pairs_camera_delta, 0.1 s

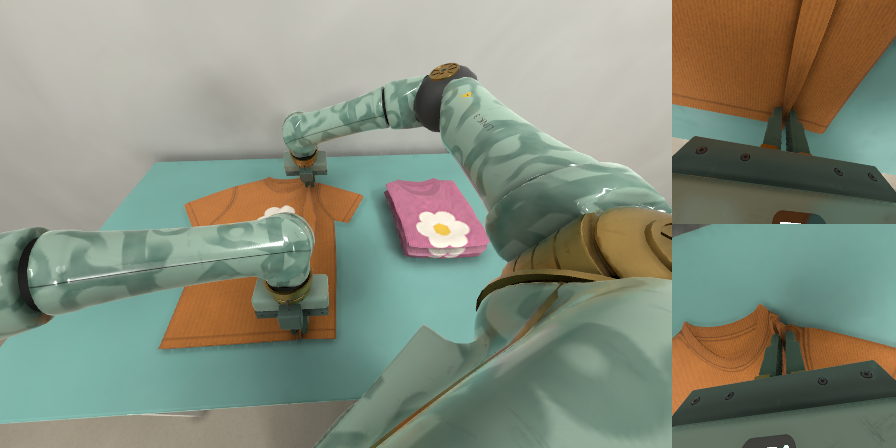R -81 -127 690, -1 37 93, 100 -4 2, 7. L -68 188 414, 0 78 63, 100 -3 4, 8. Base. Head -41 49. Camera 451, 0 -66 -75

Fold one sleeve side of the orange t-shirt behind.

R: position x=-1 y=+0 z=+0 rotation rx=-0.1 ry=+0.0 rz=-0.1 grip=+1 | L: position x=-2 y=+0 z=-1 rotation rx=-0.2 ry=+0.1 rz=+0.1 grip=+1 | base forward=+0 left=+0 turn_left=+0.0
